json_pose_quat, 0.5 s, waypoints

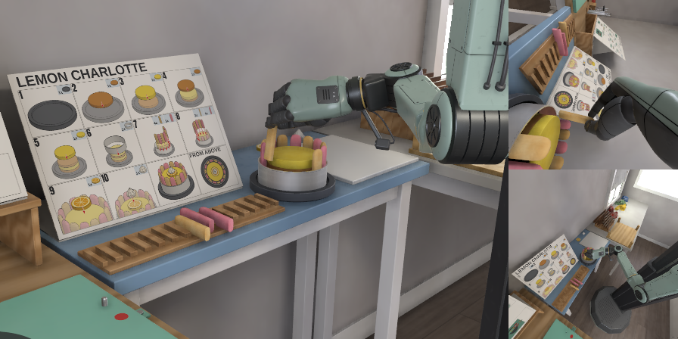R 196 -479 152, 34 -82 -47, 94 26 23, 0, tips 20 42 148, 22 69 150, 8 53 79, -13 50 70. Base. Camera 590 749 486, -26 -91 -32, -96 27 2
{"arm": {"position": [0.196, -0.479, 0.152], "rotation": [0.462, 0.563, 0.646, -0.229], "gripper": 0.000, "thumb": [0.020, 0.042, 0.148], "index": [0.022, 0.069, 0.150], "middle": [0.008, 0.053, 0.079], "ring": [-0.013, 0.050, 0.070]}, "base": [0.000, 0.000, 0.000]}

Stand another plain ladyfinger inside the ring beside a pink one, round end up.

{"arm": {"position": [0.196, -0.479, 0.126], "rotation": [0.454, 0.560, 0.650, -0.242], "thumb": [0.021, 0.046, 0.147], "index": [0.023, 0.064, 0.149]}}
